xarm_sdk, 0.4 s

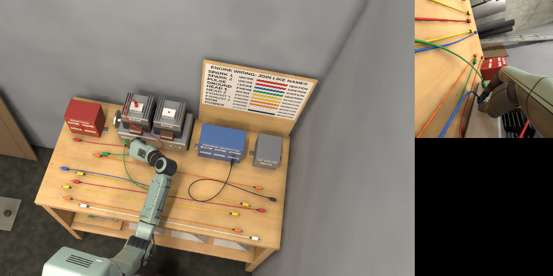R 714 178 56, 64 21 -74, -12 98 17, 0, tips 16 44 149, 22 69 151, 8 55 75, -14 52 67. Base. Camera 36 -247 1746, 43 8 -90, 30 -95 6
arm.set_servo_cartesian([714.2, 177.9, 55.7, 167.0, 40.7, 178.5])
arm.set_gripper_position(0)
arm.move_thumb(16.0, 44.3, 148.8)
arm.move_index(22.4, 69.4, 150.7)
arm.move_middle(8.2, 54.7, 75.4)
arm.move_ring(-13.6, 52.4, 67.3)
base.move(0.0, 0.0, 0.0)

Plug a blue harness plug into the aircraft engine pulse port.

arm.set_servo_cartesian([726.4, 181.4, 55.9, 166.6, 41.3, 177.9])
arm.move_thumb(23.3, 82.2, 131.4)
arm.move_index(28.4, 32.7, 132.6)
arm.move_middle(8.2, 54.7, 75.5)
arm.move_ring(-13.6, 51.9, 66.7)
base.move(0.2, 0.0, 0.0)
